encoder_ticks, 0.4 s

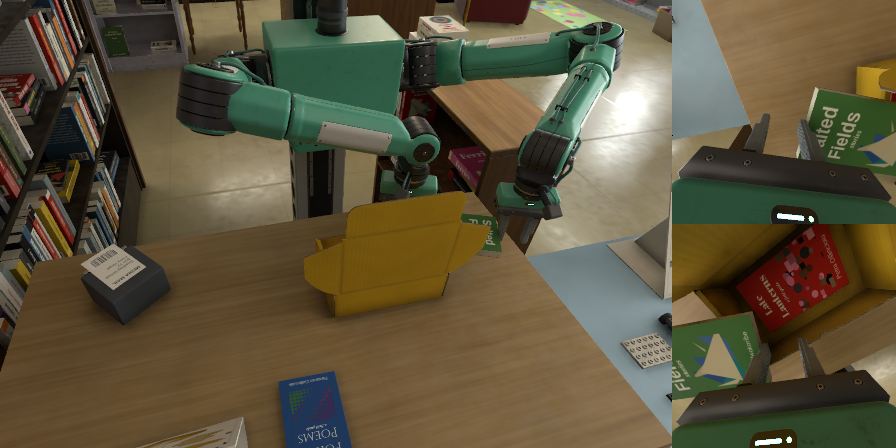R joints 111 10 -107 102 -71 74 -70, 484 58 121, -1 -1 -100, -39 -92 1, 40. L joints 117 49 -119 105 104 -78 28, 575 277 122, 1 2 -100, -38 -92 -2, 39. Torso joints 510. Base. Camera 1120 -268 750, -71 20 -67, 25 97 3
3313,2156,835,3209,1237,2893,1246,40,3379,2600,689,3242,3230,1162,2366,39,510,0,0,2048

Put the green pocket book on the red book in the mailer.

3296,2266,836,3219,1209,2921,966,42,3391,2544,694,3300,3256,1190,2659,42,509,0,0,2048
